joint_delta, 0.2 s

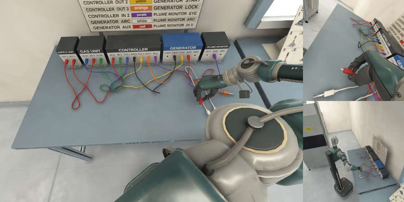R joints 73 120 -113 112 -42 38 98, 228 -424 885, -2 12 -99, 80 59 6, 8, tips 14 32 125, 24 55 127, 6 54 125, -9 40 59, -21 40 54. Torso joints 735. Base. Head -37 60. Camera 101 -45 1439, 39 -30 -87, -61 -79 0

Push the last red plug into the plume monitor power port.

R506462544437500633430492t503519494i497488496m500492496r500501498l500501498 B500500500 E500500
